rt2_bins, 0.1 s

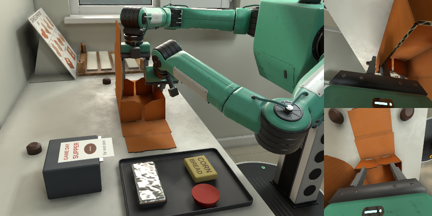R 658 -100 86, 0 -1 -100, -100 2 0, 72. L 587 -19 58, -2 -65 -76, 100 -2 -1, 14. Base. Camera 795 872 421, -22 -87 -43, -97 23 2

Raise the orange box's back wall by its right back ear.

0 128 128 128 128 128 128 88 129 133 132 128 128 128 224 128 128 128
